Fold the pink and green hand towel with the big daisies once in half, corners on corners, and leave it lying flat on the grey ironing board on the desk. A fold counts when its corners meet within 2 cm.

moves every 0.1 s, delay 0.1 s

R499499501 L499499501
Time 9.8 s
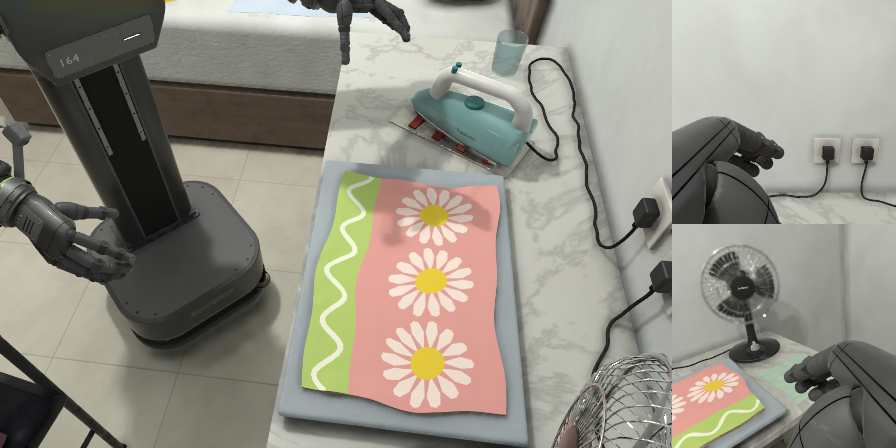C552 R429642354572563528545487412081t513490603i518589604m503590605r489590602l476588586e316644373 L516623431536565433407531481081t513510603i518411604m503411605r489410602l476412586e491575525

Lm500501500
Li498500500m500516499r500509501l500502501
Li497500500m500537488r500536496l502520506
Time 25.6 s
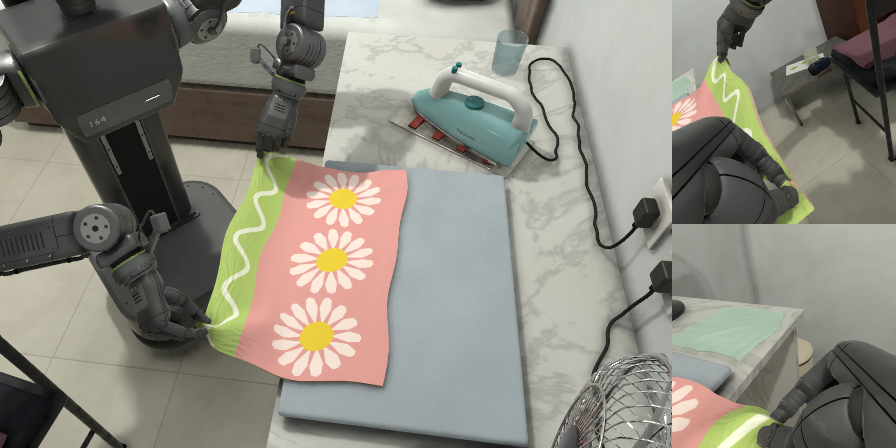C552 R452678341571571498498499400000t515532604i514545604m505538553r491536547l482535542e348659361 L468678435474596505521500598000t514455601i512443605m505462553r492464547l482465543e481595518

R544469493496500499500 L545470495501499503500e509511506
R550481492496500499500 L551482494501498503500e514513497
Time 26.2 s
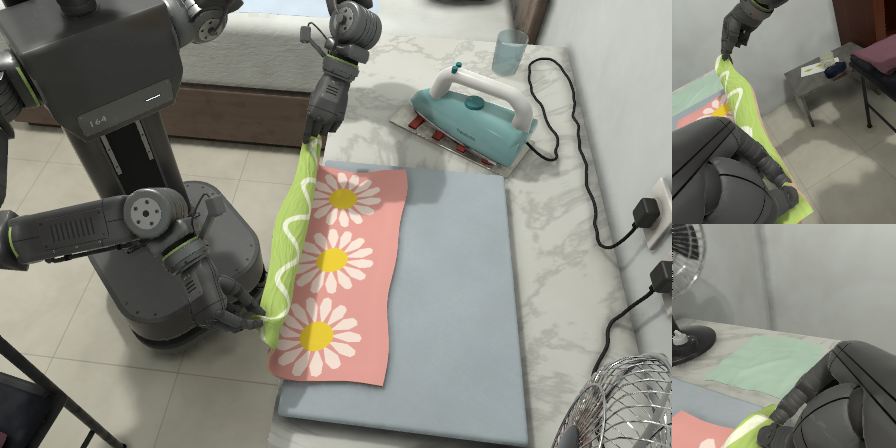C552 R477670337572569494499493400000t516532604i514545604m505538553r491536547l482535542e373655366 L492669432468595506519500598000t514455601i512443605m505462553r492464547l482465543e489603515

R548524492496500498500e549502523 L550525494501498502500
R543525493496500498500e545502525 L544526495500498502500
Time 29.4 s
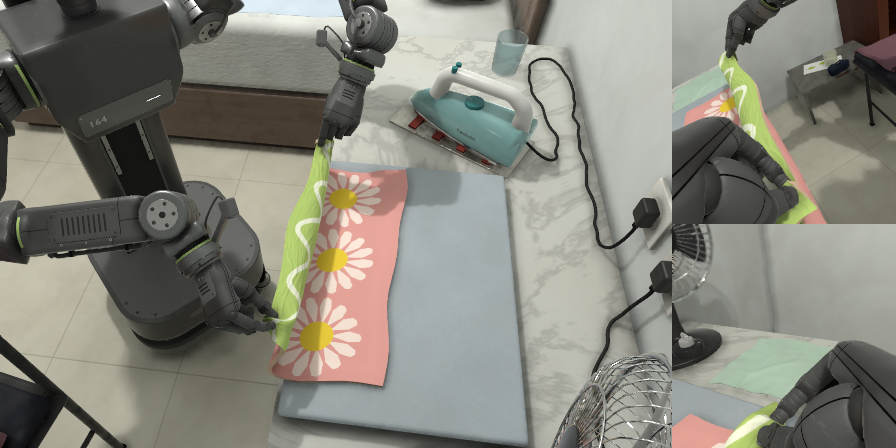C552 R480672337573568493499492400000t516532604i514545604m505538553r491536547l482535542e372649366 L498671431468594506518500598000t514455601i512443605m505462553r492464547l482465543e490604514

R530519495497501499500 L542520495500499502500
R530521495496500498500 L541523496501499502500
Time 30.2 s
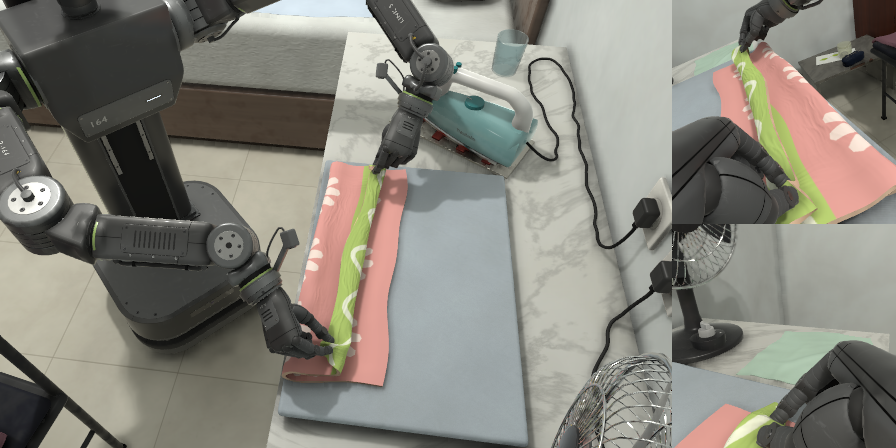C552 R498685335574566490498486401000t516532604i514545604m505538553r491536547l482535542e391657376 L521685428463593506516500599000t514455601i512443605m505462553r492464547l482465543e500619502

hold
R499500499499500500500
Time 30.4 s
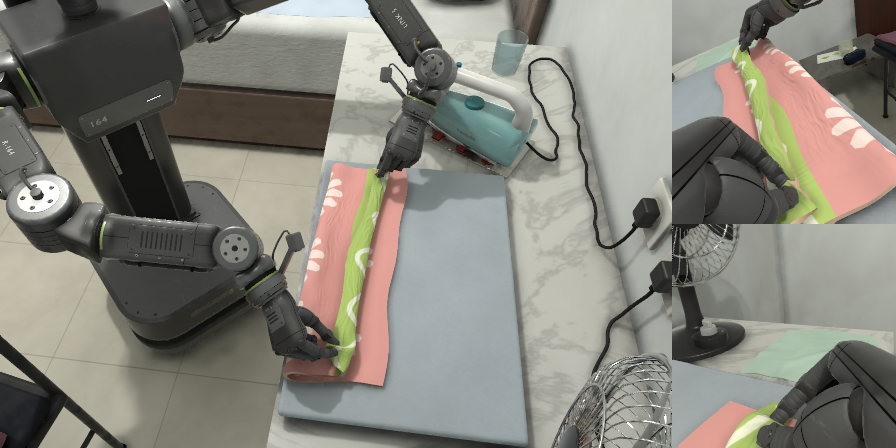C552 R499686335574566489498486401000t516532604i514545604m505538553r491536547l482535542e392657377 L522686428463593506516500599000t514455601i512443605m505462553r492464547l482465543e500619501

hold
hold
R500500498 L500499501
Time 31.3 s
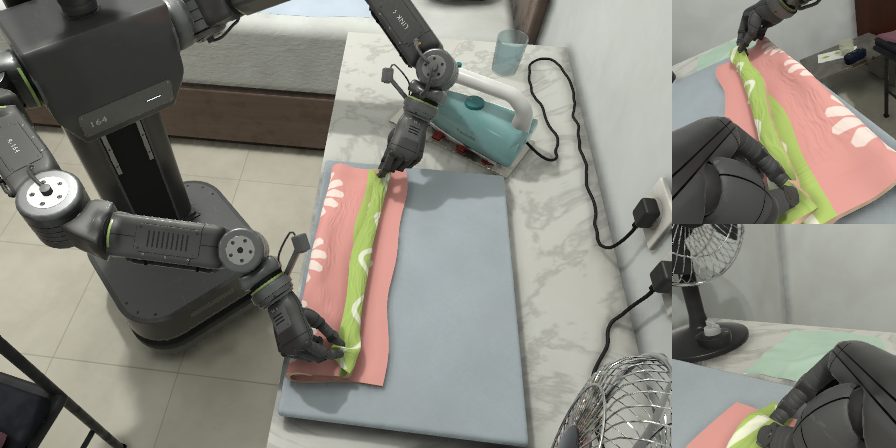C552 R501686334574566489499486401000t516531604i514545604m505538554r491536548l482535543e395657379 L523686428463593506516500599000t514456601i513443605m505463554r492464548l482465544e500620501

Rt497488500i499514501m500499507r500499504l500499504 Lt499525503i500498500
Rt497487500i499515501l500500502 Lt498520503i499495501m500500502
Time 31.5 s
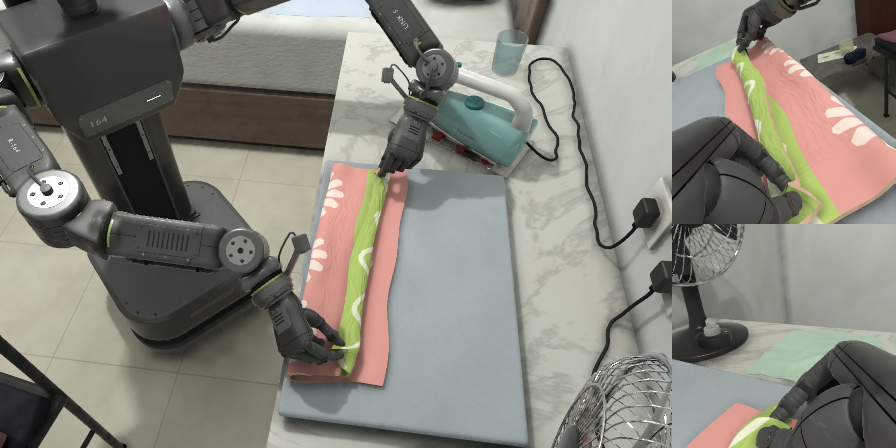C552 R501686334574566489498486401007t514525604i513554605m505536560r492535552l482533547e395657379 L523686428463593506516500599006t513473604i513444605m505464558r492466553l482466547e500620501

Rt499494501i499506501r500500502l500500501 Lt499508501m500500502l500500501
Ri500501500m500500501l500500501 Lm500500502r500500502l500500501
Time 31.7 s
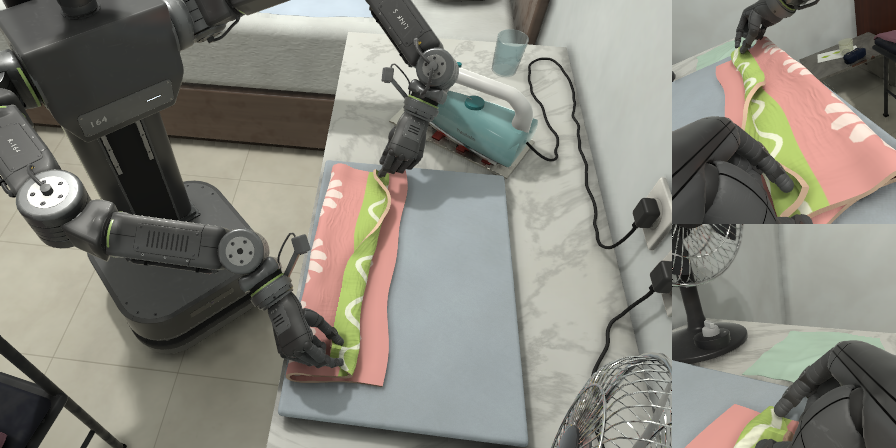C552 R501686334574566489498486401016t513520604i513560605m505536561r492535552l482534548e395657379 L523686428463593506516500599015t513481605i513442605m505464559r492466554l482466547e500620501

R499498501t500498500i500501500m500500501r500500502l500500501 L499497500i500499500m500500502l500500501
R499491501500500501500i500501500l500500501 L499491500500500501500t500502500i500498500m500500502l500500501
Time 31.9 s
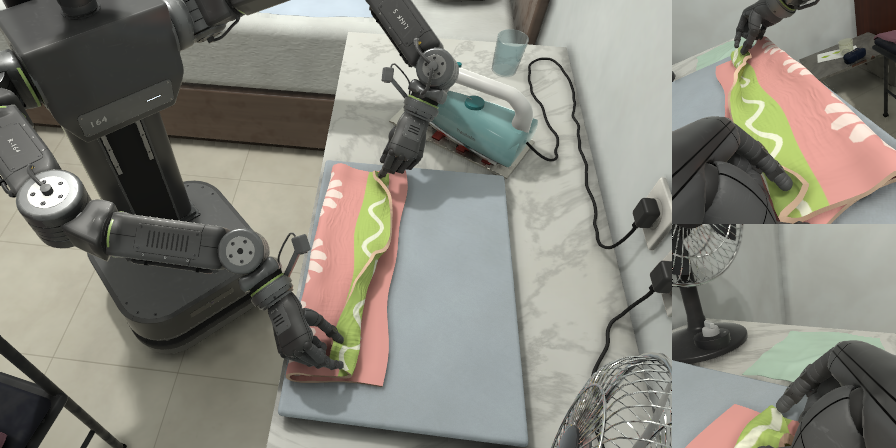C552 R501686334574566489498485401017t513519605i513560605m505536562r492535553l482533548e395657379 L523686428463593506516500599016t512481605i513441606m505464560r492466555l481466548e500620501

R498483501500501502500 L499483500t500501500l501501502
R497471502500501504500t500494500i500506500r500499501 L497472501501500502500t500507500i500493500
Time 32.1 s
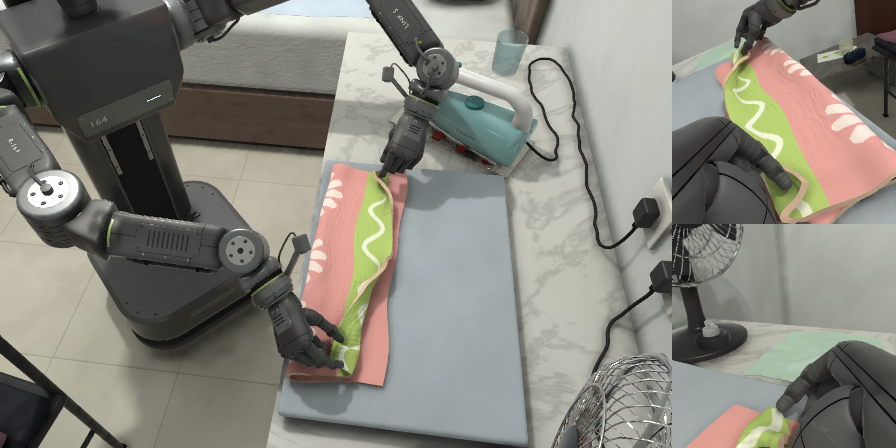C552 R501685334574567489498486401019t513517604i513561605m505536562r492535554l482533549e395656379 L523685428463593506516500599018t512482605i513439605m505464561r492466556l481466548e500619501

R496461505500501505500t500497500i500502500 L494462502501500502500t500502500i500498500
R491454512500501508500t500493500i500507500 L486455505501500503500t500507500i500494500
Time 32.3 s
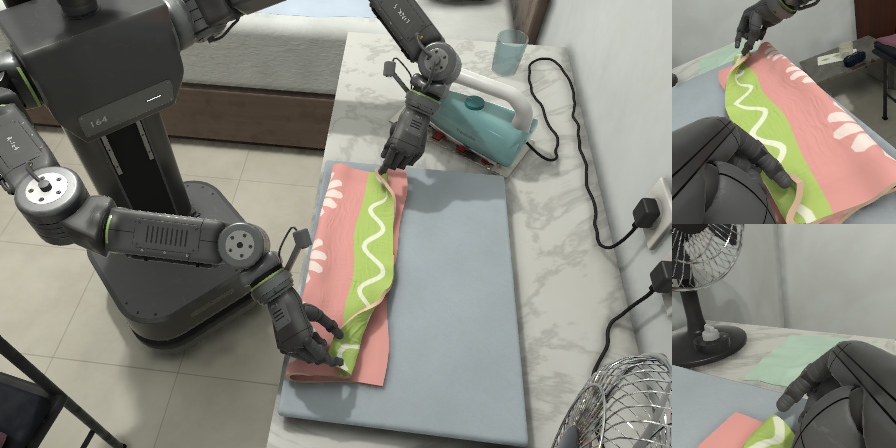C552 R501680334572569488498485401023t512515604i513564606m505536562r492534555l482533549e395652379 L523680428462592506516500599022t512485605i513436606m505464562r492466556l482467550e499616501

R484452520500501509500t500498500i500502500 L476454509500500504500t500502500i500499500
R475455530501501511500t500493500i500507500 L464457514501500504500t500507500i500494500e487479528
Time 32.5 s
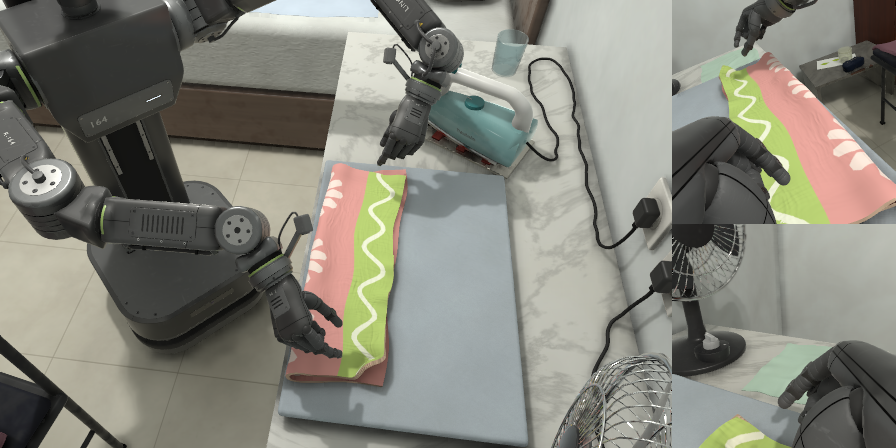C552 R499672336568572488498485401027t512512604i513567606m505536562r492534555l482533549e394647378 L521672429460592507516500599025t512487605i513434606m505464562r492466556l482467550e496612504

R469461538501501511500t500489500i500510500e480463490 L454463518501500504500t500510500i500490500e485480535
R465471544501501511500t500487500i500512500e477457492 L448472520501500504500t500514500i500486500
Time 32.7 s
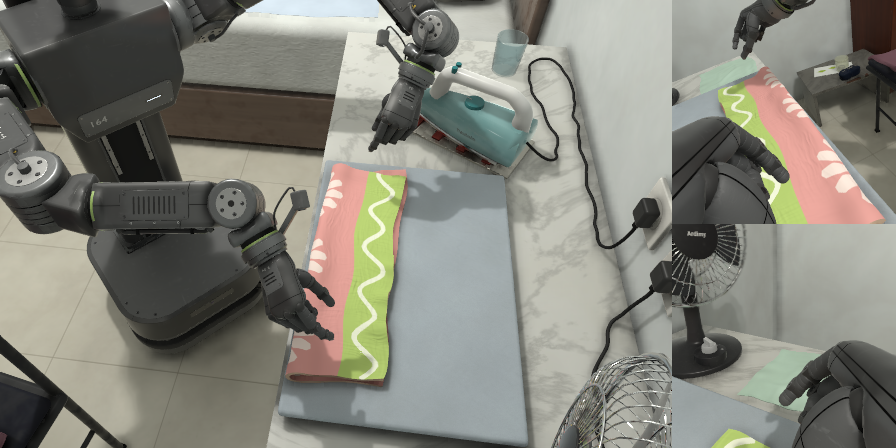C552 R494663343563577487498486401035t512507604i513572606m505536562r492534555l482533549e390641376 L512664432458590507515500599033t512492605i513429606m505464562r492466556l482467550e494609510

R463480545500501510500e478453496 L445480521500500504500
R466490540500501509500e481457500 L451489519500500504500
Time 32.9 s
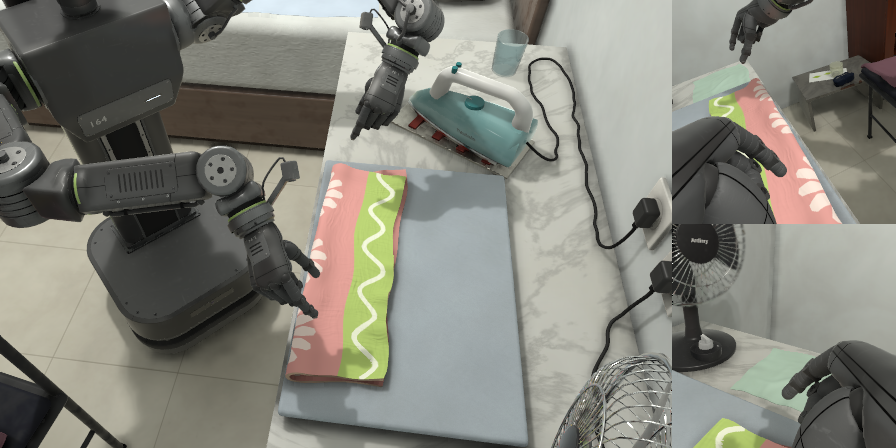C552 R489660349559580487498485401044t512501604i513578606m505536562r492534555l482533549e386633374 L505660435456590507515500599043t512499605i512422606m505464562r492466556l482467550e491606517

R472496531501501507500e486466503 L460495515
R482499519e492479503 L475498509501500502500
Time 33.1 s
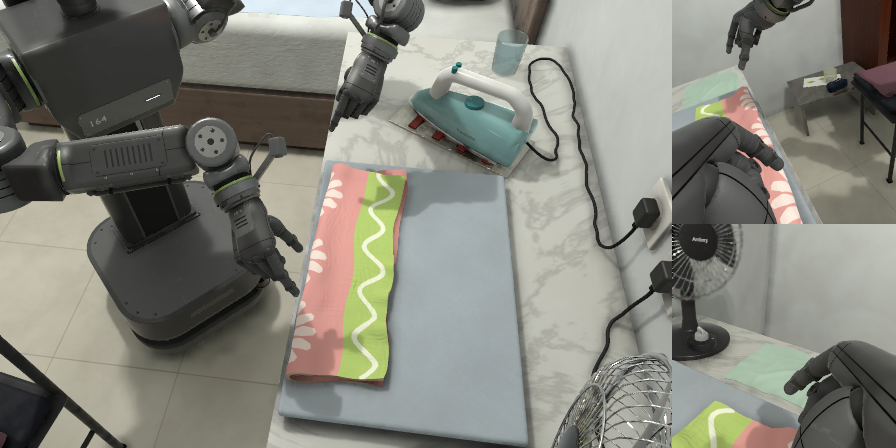C552 R483658356555582486498485401048t512498604i513580606m505536562r492534555l482533549e383627375 L497659438454589507515500599048t512502605i513419606m505464562r492466556l482467550e488605523

R491501508501501502500
hold
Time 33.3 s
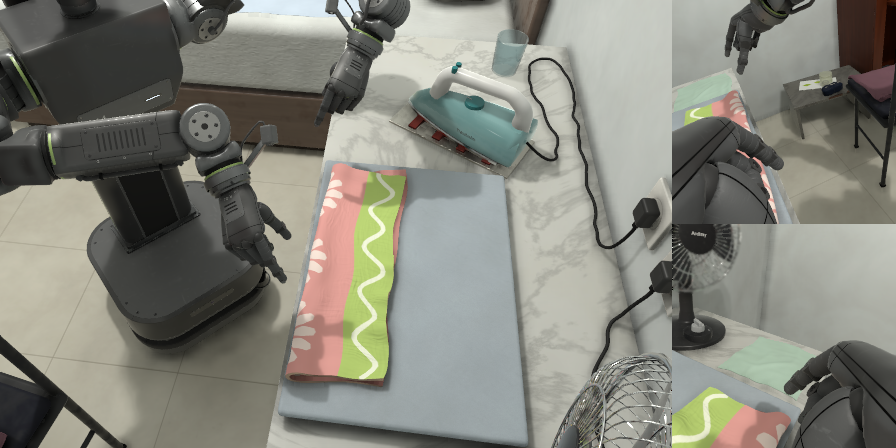C552 R480658359554583487498485401048t512498604i513580606m505536562r492534555l482533549e382624375 L493658439454588507515500599048t512503605i513419606m505464562r492466556l482467550e487604524

R498500500
hold
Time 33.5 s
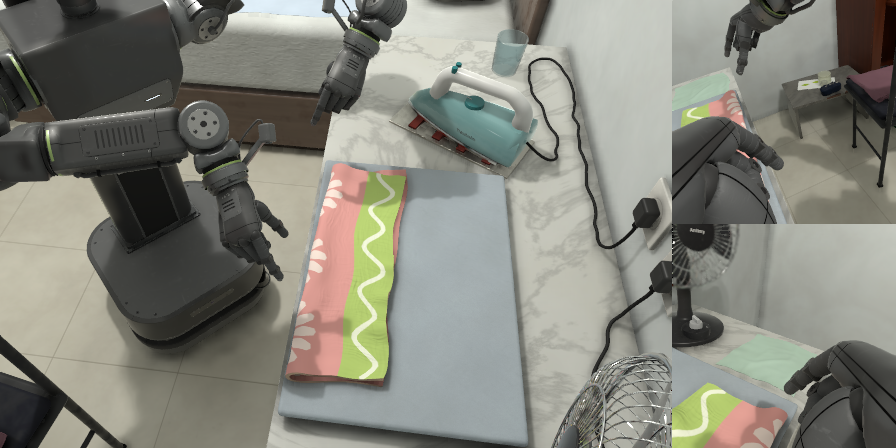C552 R480659359553584487498486401048t512498604i513580606m505536562r492534555l482533549e382624375 L493658439453588507515500599048t512503605i513419606m505464562r492466556l482467550e487604524

hold
L503501498499500496500t500495500i500504500
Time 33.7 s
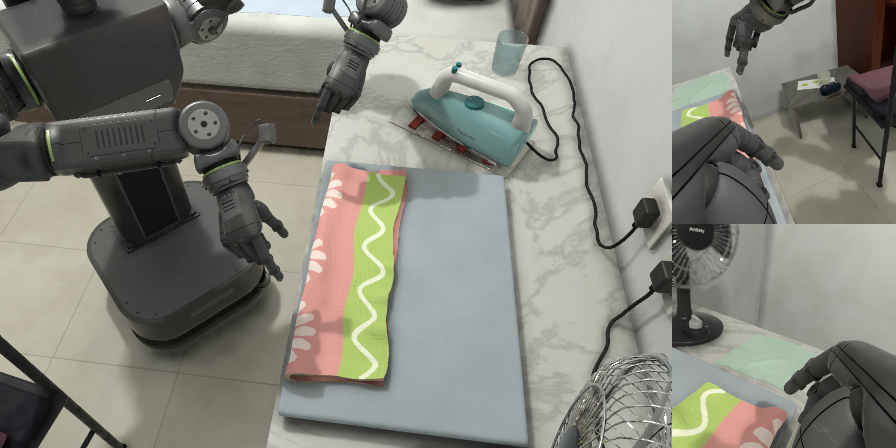C552 R480659359553584487498486401048t512498604i513580606m505536562r492534555l482533549e382624375 L493658439453588507515500599048t512503605i513419606m505464562r492466556l482467550e487604524

L508502496499501492500t500489500i500510500
L515505492498501487500t500489500i500510500
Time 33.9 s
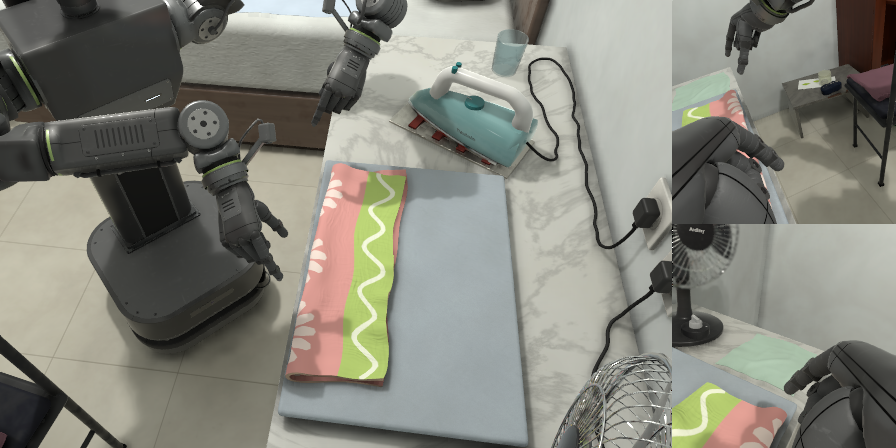C552 R480659359553584487498486401048t512498604i513580606m505536562r492534555l482533549e382624375 L494659439457590507516500599041t512498605i513424606m505464562r492466556l482467550e487604523

L520507489497500482500t500490500i500510500
L523510488496500480500t500491500i500510500
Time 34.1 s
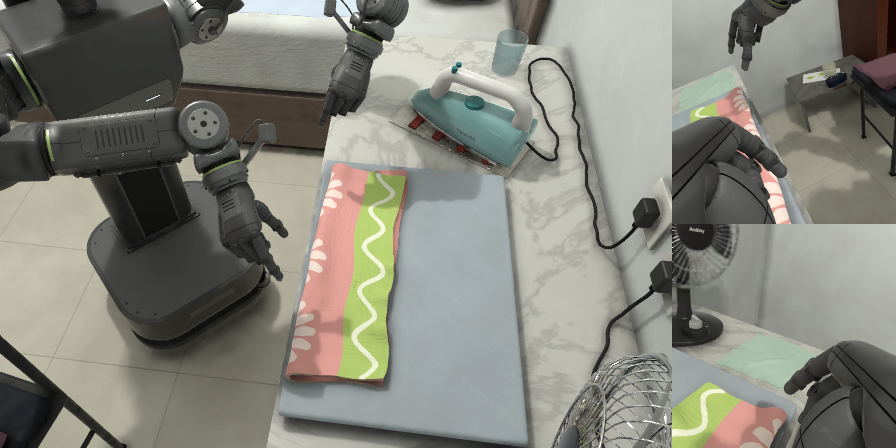C552 R480659359553584487498486401048t512498604i513580606m505536562r492534555l482533549e382624375 L498660437465594506516500599032t512491605i513430606m505464562r492466556l482467550e487603522

L524511487496500478500t501500500i500503500
L524514487496500478500t501491499i501510499m500500499r500500499l500500499
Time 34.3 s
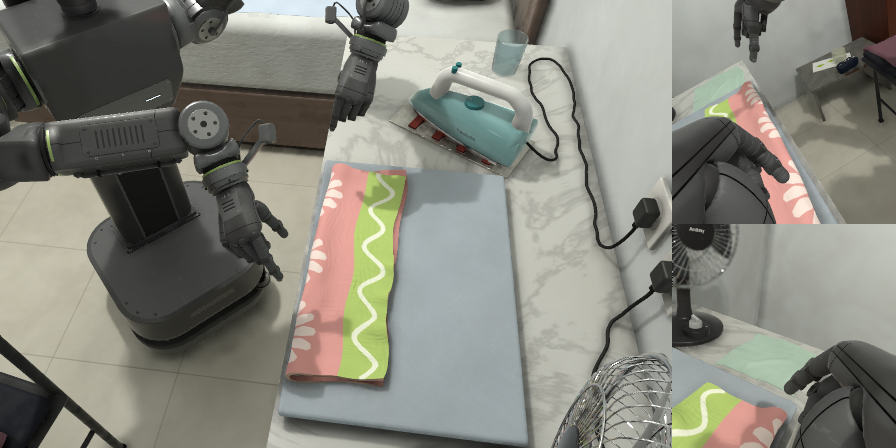C552 R480659359553584487498486401048t512498604i513580606m505536562r492534555l482533549e382624375 L504663434480598503516500599026t513488605i513435606m505464562r492466556l482467550e487602520

L525516487496500478500t500501500i500503500m500500501l500500501
L525518487496500478500t500496500l500500501
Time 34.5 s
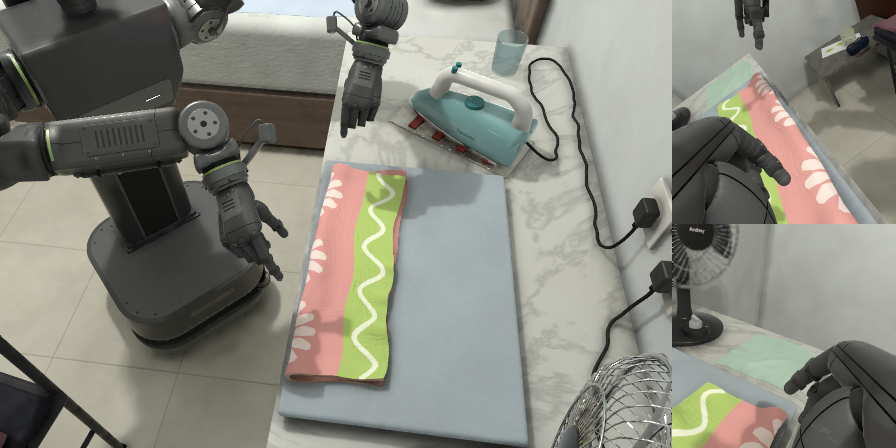C552 R480659359553584487498486401048t512498604i513580606m505536562r492534555l482533549e382624375 L509666432493600501516500599021t513485605i513439606m505464562r492466555l482467550e487601518

L525520488496500478500t500491499i500509498m500499500l500499500
L524524488497500478500t500497500i500500499m500499500l500499500
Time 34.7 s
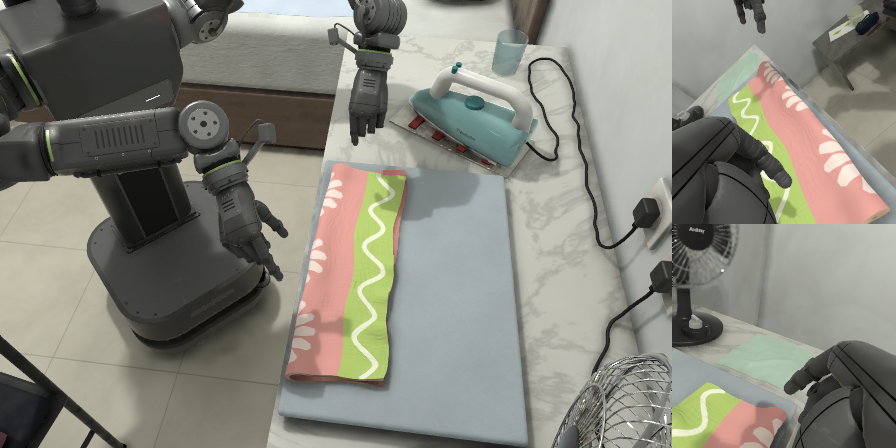C552 R480659359553584487498486401048t512498604i513580606m505536562r492534555l482533549e382624375 L513669430502600499516500599018t513483605i513441605m505464562r492466555l482467550e487601516

L524526488496500478500i500498500
L524529487496500477500r500500501
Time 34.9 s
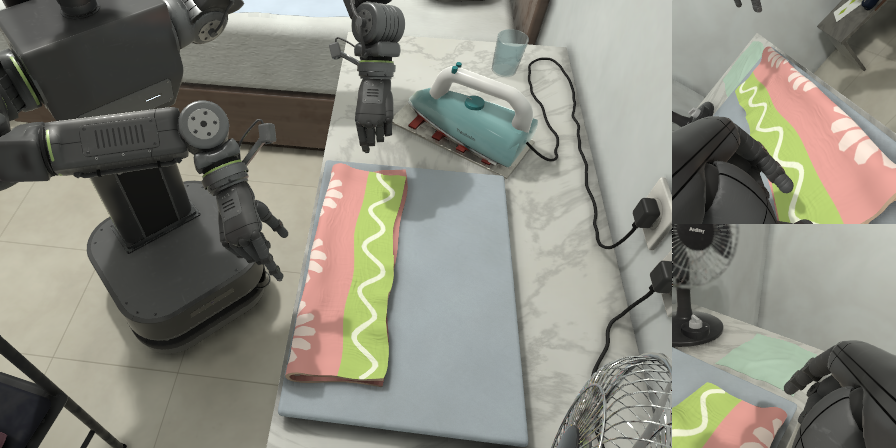C552 R480659359553584487498486401048t512498604i513580606m505536562r492534555l482533549e382624375 L518673428515599498516500599017t513481604i513441605m505463562r492466555l482467550e487600513

L524530487496500478500l500501500
L521528489497500480500
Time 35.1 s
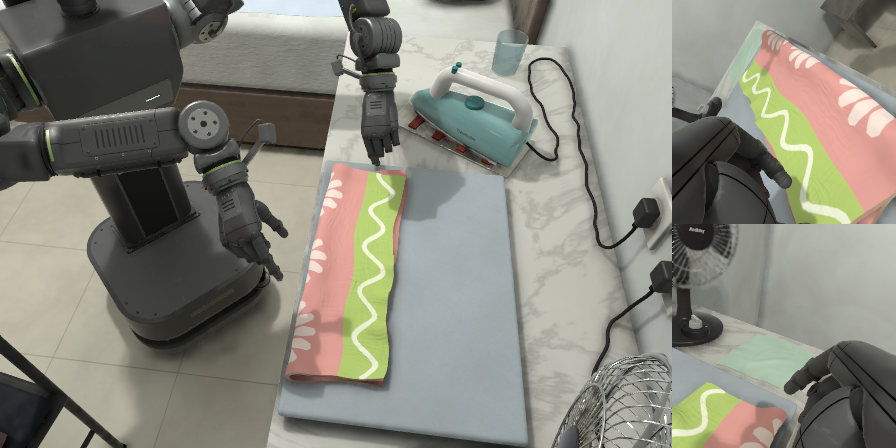C552 R480659359553584487498486401048t512498604i513580606m505536562r492534555l482533549e382624375 L522678425528596495516500599019t513482605i513439605m505463562r492466556l482467550e488600509

L518525490497500483500
L514519493497500486500
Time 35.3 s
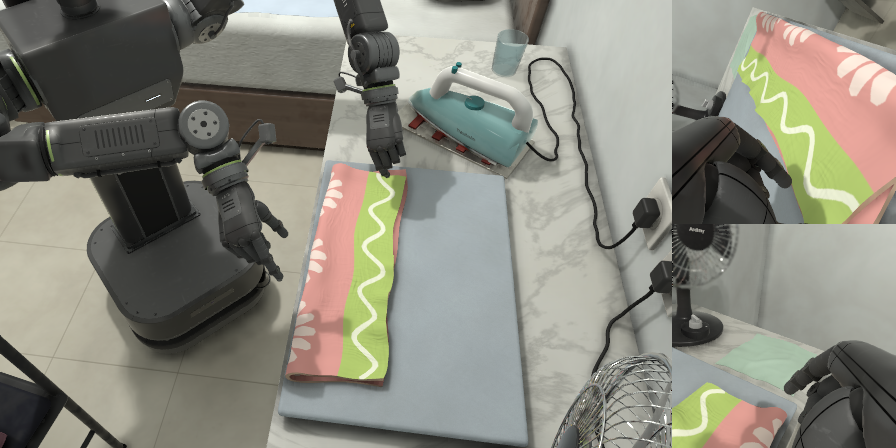C552 R480659359553584487498486401048t512498604i513580606m505536562r492534555l482533549e382624375 L526683423538592494516500599019t513482605i513439605m505463562r492466556l482467550e488600504

L510515495498500490500
L505512497499500494500
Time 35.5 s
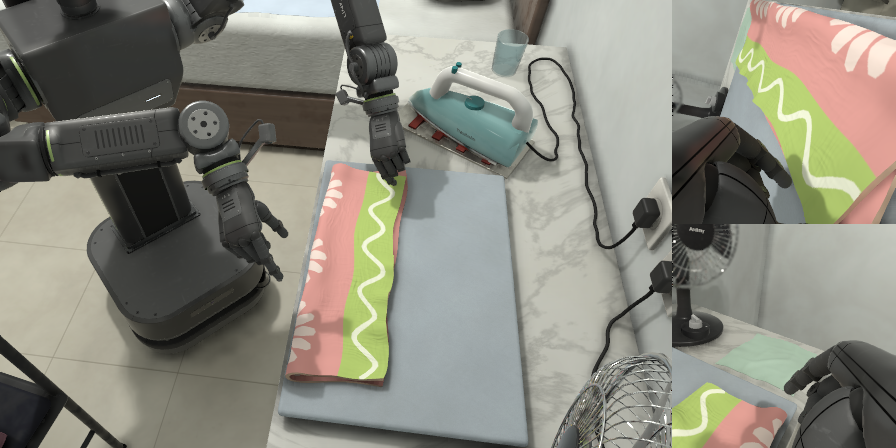C552 R480659359553584487498486401048t512498604i513580606m505536562r492534555l482533549e382624375 L529686422544589493516500599019t513482605i513439605m505463562r492466556l482468550e488600501

L502511499
L500509500
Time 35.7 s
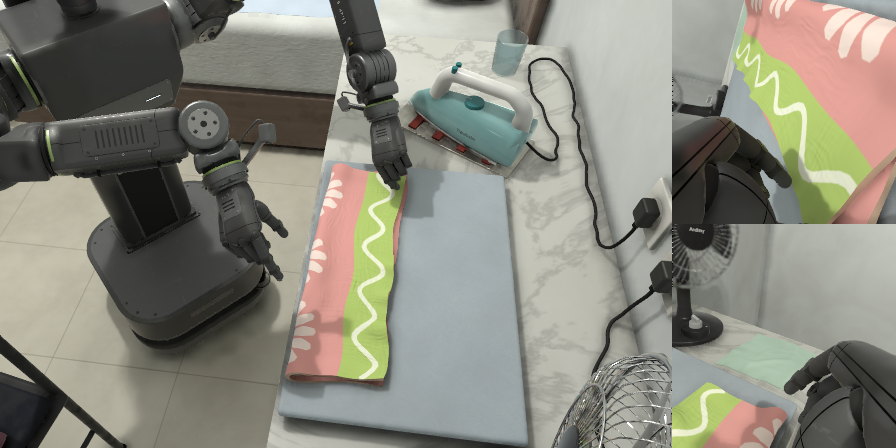C552 R480659359553584487498486401048t512498604i513580606m505536562r492534555l482533549e382624375 L530688422546588492516500599019t513482605i513439605m505463562r492466556l482468550e489601499

L499508501
hold
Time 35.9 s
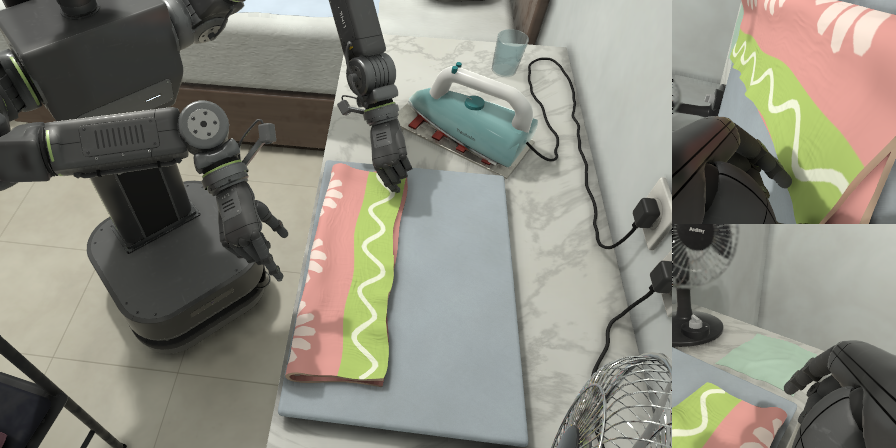C552 R480659359553584487498486401048t512498604i513580606m505536562r492534555l482533549e382624375 L530690422546588493516500599019t513482605i513439605m505463562r492466556l482468550e489602499

hold
hold
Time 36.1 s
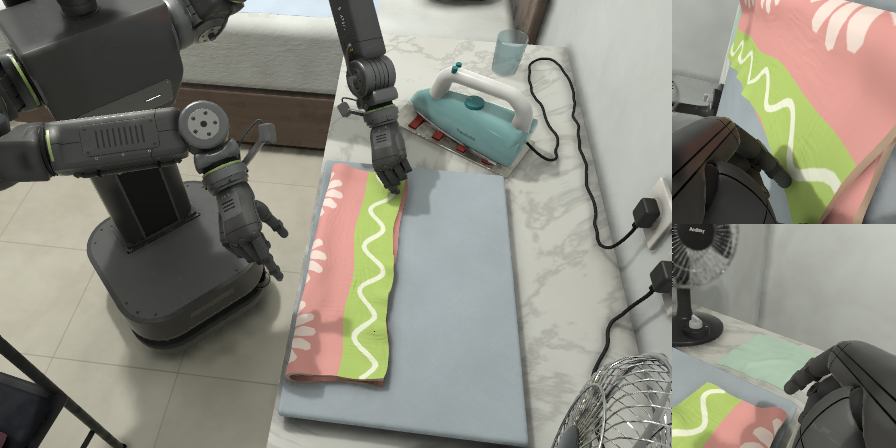C552 R480659359553584487498486401048t512498604i513580606m505536562r492534555l482533549e382624375 L530690422546588493516500599019t513482605i513439605m505463562r492466556l482468550e489602498

hold
L499500500
hold
L499501500
L499502500
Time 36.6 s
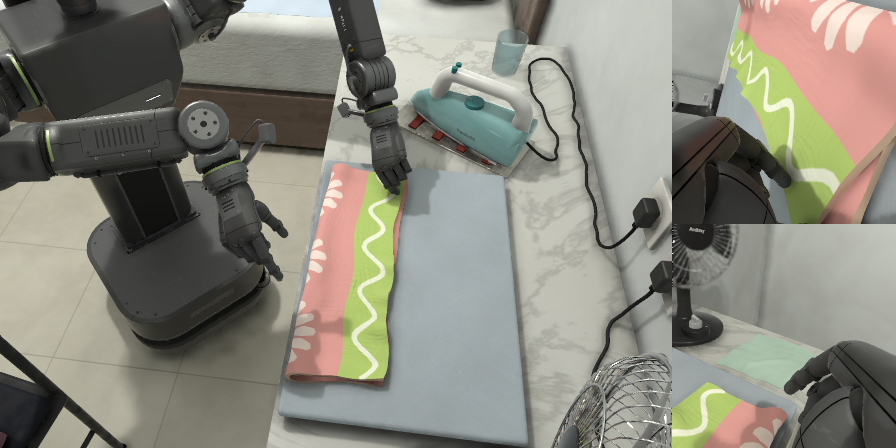C552 R480659359553584487498486401048t512498604i513580606m505536562r492534555l482533549e382624375 L530690422546588492516500599019t513482605i513439605m505463562r492466556l482468550e489602498

hold
L499502500
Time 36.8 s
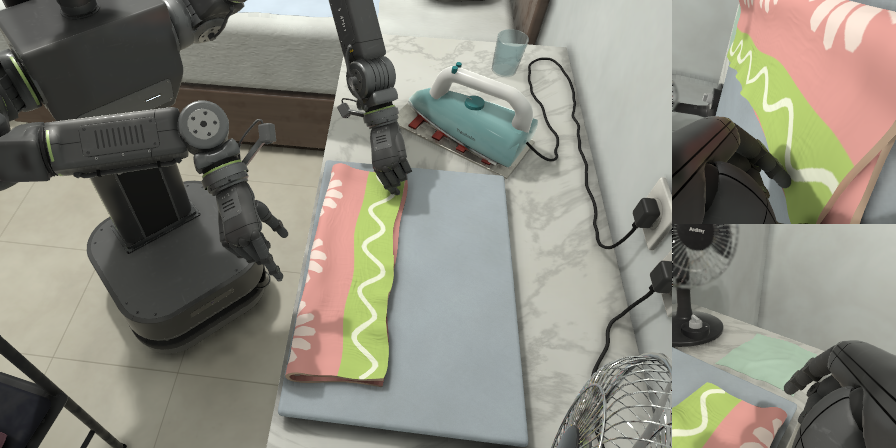C552 R480659359553584487498486401048t512498604i513580606m505536562r492534555l482533549e382624375 L530691422546588492516500599019t513482605i513439605m505463562r492466556l482468550e490602498

L499503500
L499503500t500501500
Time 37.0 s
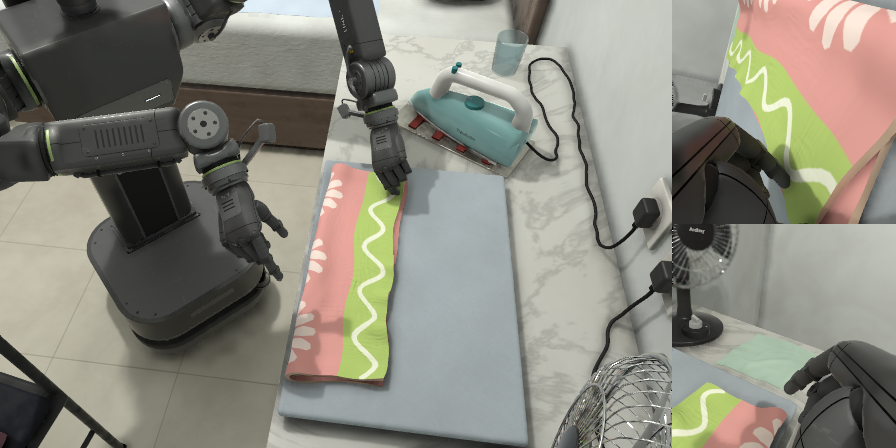C552 R480659359553584487498486401048t512498604i513580606m505536562r492534555l482533549e382624375 L530691422546588492516500599019t513482605i513439605m505463562r492466556l482468550e490603498

L499499500
Li500499500
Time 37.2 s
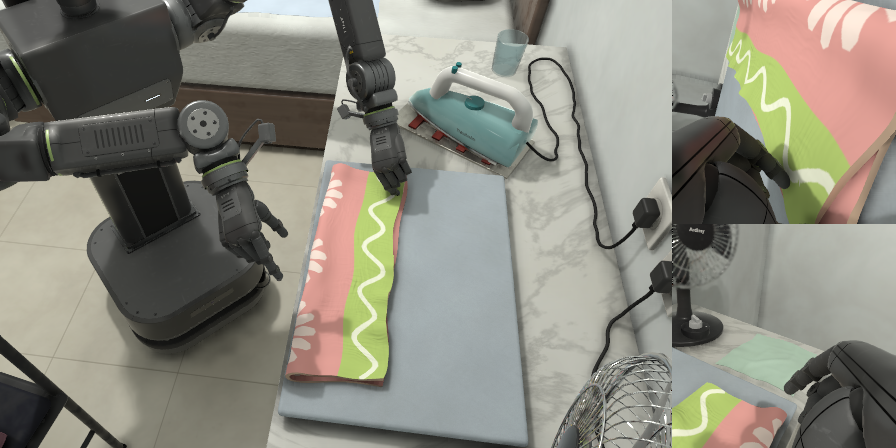C552 R480659359553584487498486401048t512498604i513580606m505536562r492534555l482533549e382624375 L530691422546588492516500599019t512483605i512439605m505463562r492466556l482468550e490603498

hold
hold
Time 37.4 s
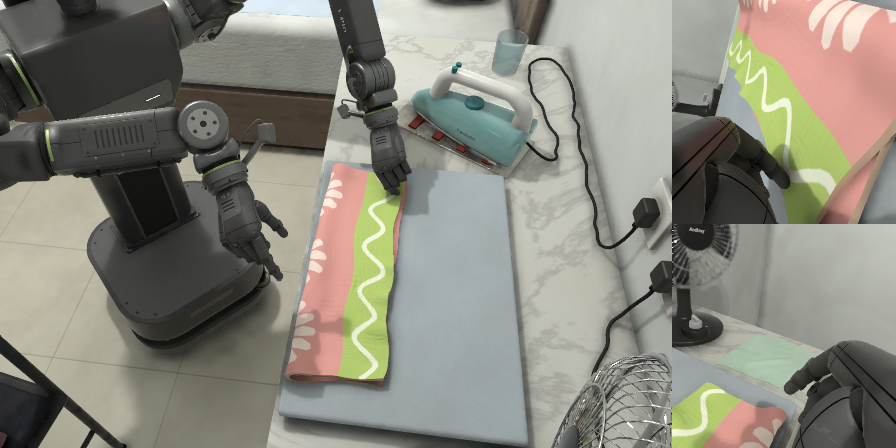C552 R480659359553584487498486401048t512498604i513580606m505536562r492534555l482533549e382624375 L530691422546588492516500599019t513483605i513439605m505463562r492466556l482468550e490602498

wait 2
Lt500497500i500502501
Lt500495500i500504500
Lt500495500i500505500
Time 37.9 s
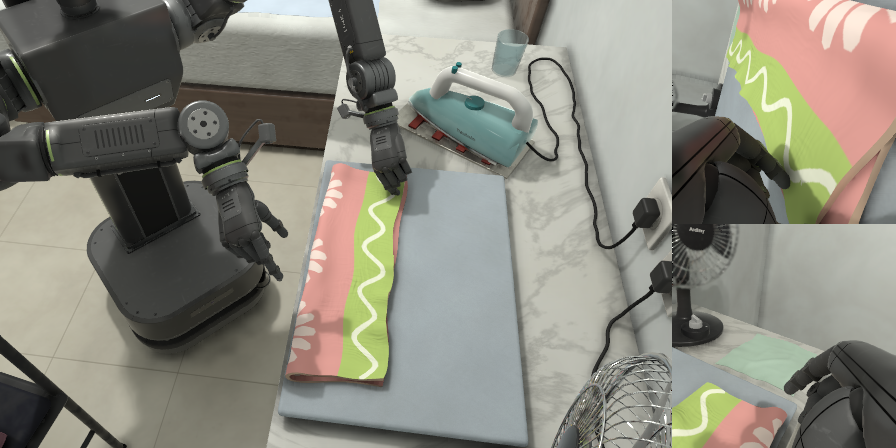C552 R480659359553584487498486401048t512498604i513580606m505536562r492534555l482533549e382624375 L530691422546588492516500599017t512481605i513440606m505463562r492466556l482468550e490602498

Lt500495500i500507500
Lt500495500
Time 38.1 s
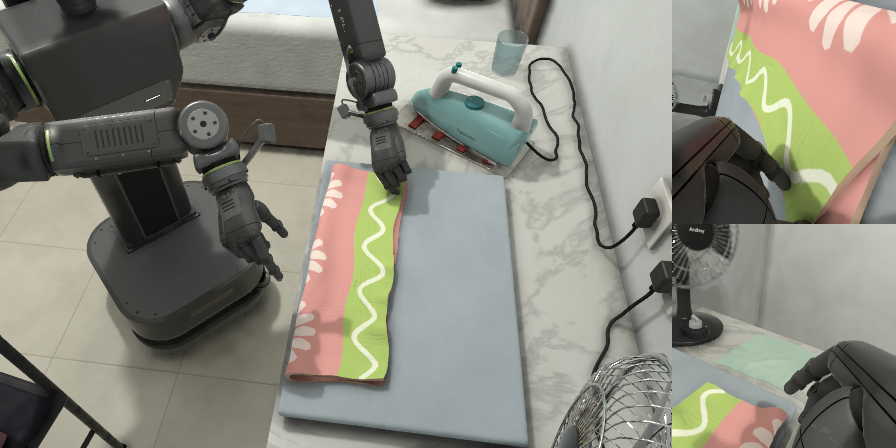C552 R480659359553584487498486401048t512498604i513580606m505536562r492534555l482533549e382624375 L530691422546588492516500599013t512478605i512442606m505463562r492466556l482468550e490602498

Li501507500
Lt500495500i501509499
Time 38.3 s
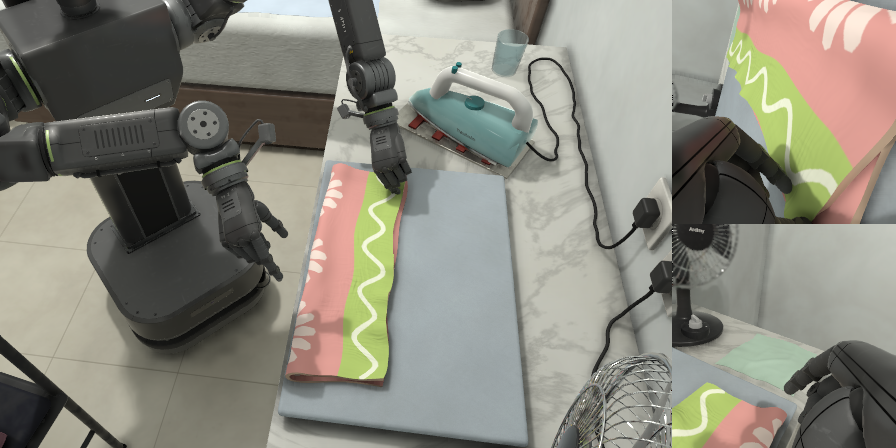C552 R480659359553584487498486401048t512498604i513580606m505536562r492534555l482533549e382624375 L530691422546588492516500599010t512476605i512444606m505463562r492466556l482468550e490602498

Lt500495500i501509499
Lt500494500i501509499
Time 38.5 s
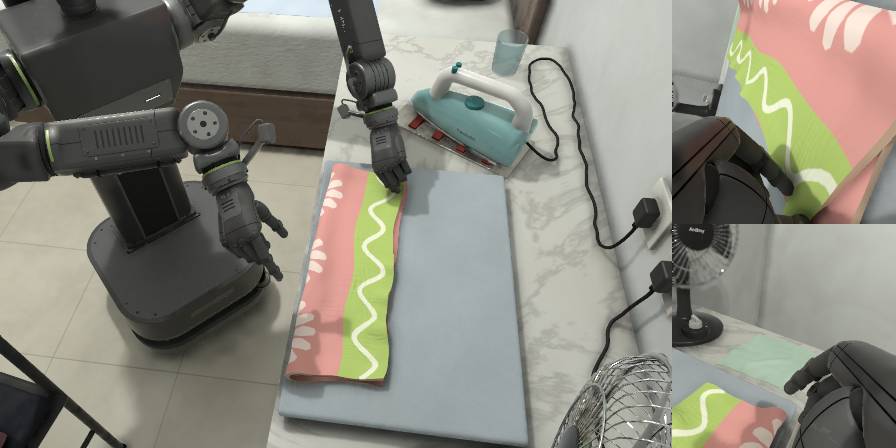C552 R480659359553584487498486401048t512498604i513580606m505536562r492534555l482533549e382624375 L530691422546588492516500599006t512474605i513448606m505463562r492466556l482468550e490602498

Lt501494499i501508499
Lt501494499i501508499
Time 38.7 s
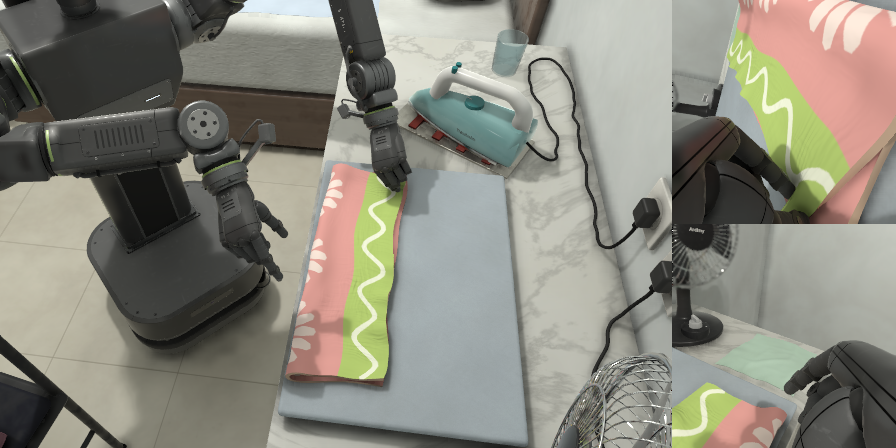C552 R480659359553584487498486401048t512498604i513580606m505536562r492534555l482533549e382624375 L530691422546588492516500599002t512471605i513450606m505463562r492466556l482468550e490602498

L499500501t501494500i501508499
hold
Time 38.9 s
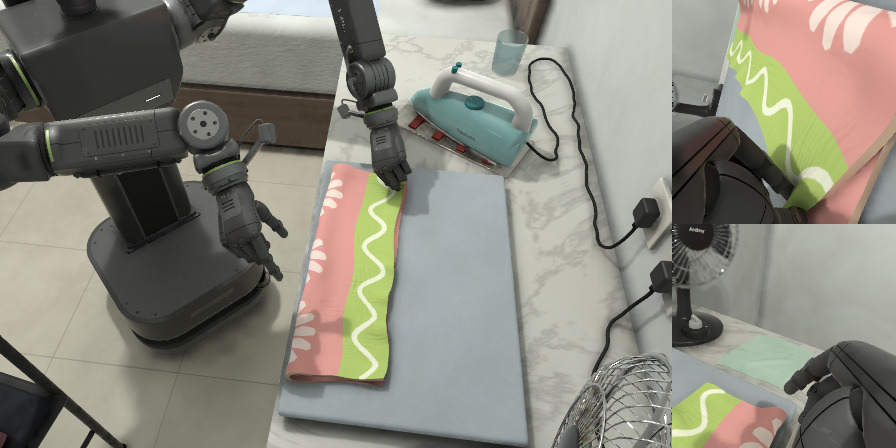C552 R480659359553584487498486401048t512498604i513580606m505536562r492534555l482533549e382624375 L530691422546588492516500599000t512469605i513452607m505463562r492466556l482468550e490602498

Lt501494500i501503499
Lt501492499
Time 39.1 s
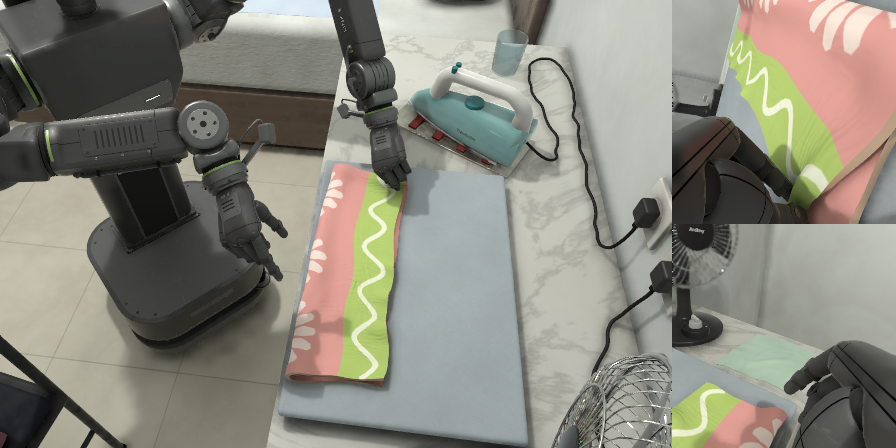C552 R480659359553584487498486401048t512498604i513580606m505536562r492534555l482533549e382624375 L530691422546588492516500599000t512469606i513452607m505463562r492466556l482468550e490602498

Lt501489497i502512496r500500499
Lt503475489i505527488m500501498r500500498l501499498
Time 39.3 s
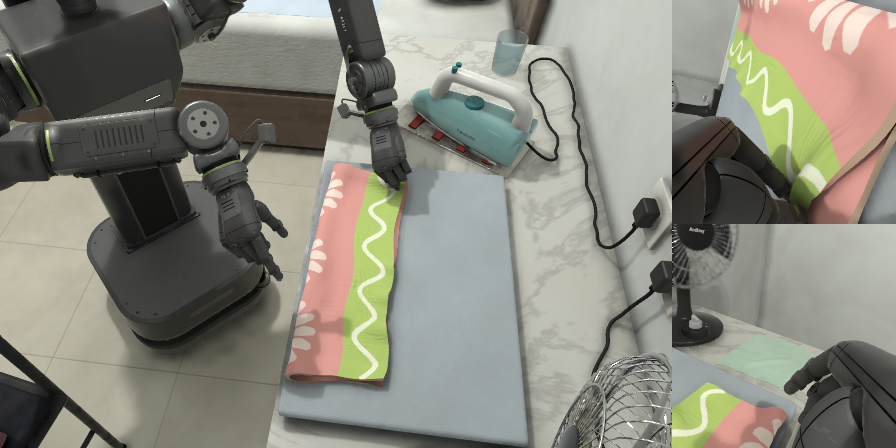C552 R480659359553584487498486401048t512498604i513580606m505536562r492534555l482533549e382624375 L530691422546588492516500599000t512468606i513453606m505463562r492466555l482467550e490602498

Lt505463478i508538476m500500497r500500497
Lt507458473i510541471l501500498
Lt507459474m500500497r500500498l500500498
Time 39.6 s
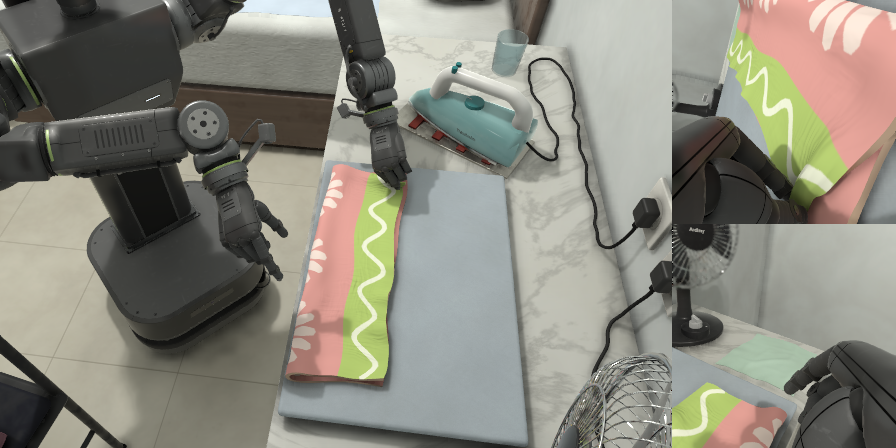C552 R480659359553584487498486401048t512498604i513580606m505536562r492534555l482533549e382624375 L530691422546588492516500599000t512467605i513454606m505463560r492466553l483467548e490602498

Lr500500498l500500498
Lm500500497r500500498l500500498
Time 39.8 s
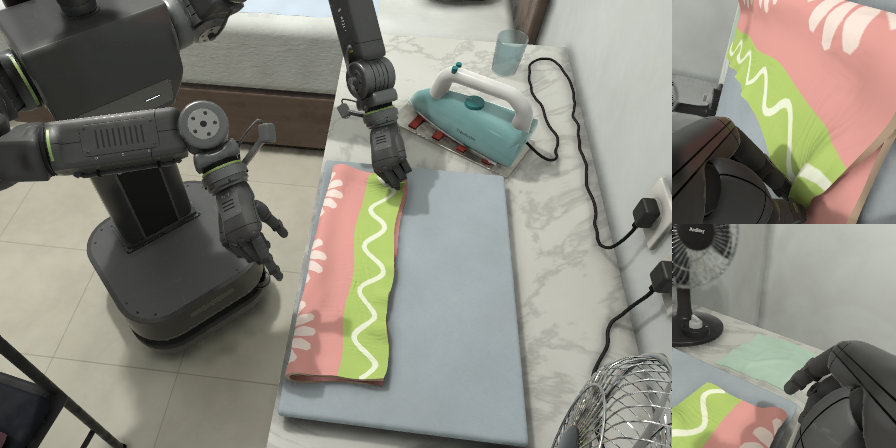C552 R480659359553584487498486401048t512498604i513580606m505536562r492534555l482533549e382624375 L530691422546588492516500599000t512466605i513453606m505463558r492466552l482467547e490602498

Lr500500498l500500498
Lm500500497r500500498
Lr500500498l500499498
L499497501m500500498r500500498
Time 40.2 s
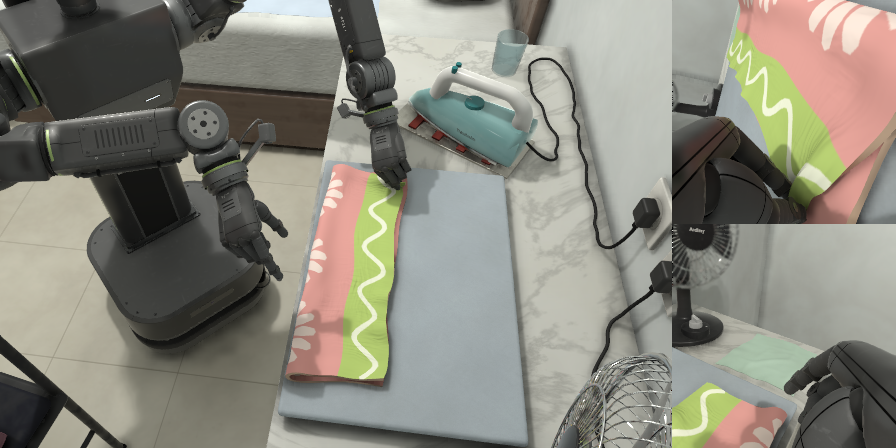C552 R480659359553584487498486401048t512498604i513580606m505536562r492534555l482533549e382624375 L530691422546588492516500599000t512466605i513453606m505463555r492466550l482467545e490602498

L499492501m500499498r500499498
L500487503l500499499
